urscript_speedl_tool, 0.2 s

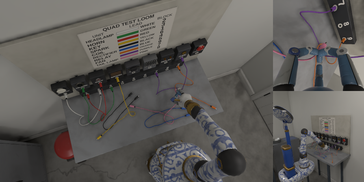R 262 1141 367, -24 71 66, 70 -35 63, 0, tips 0 -8 133, 5 4 130, -7 7 134. Base. Camera 1225, 0 95 32, 100 0 0

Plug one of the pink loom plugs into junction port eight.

speedl(in_tool([0.070, 0.065, 0.147, -0.04, 0.01, 0.06]), a=5)
rq_move(229)
set_thumb([0.000, 0.000, 0.000])
set_index([0.000, 0.000, 0.000])
set_middle([0.000, 0.000, 0.000])
set_base([0.000, 0.000, 0.00])
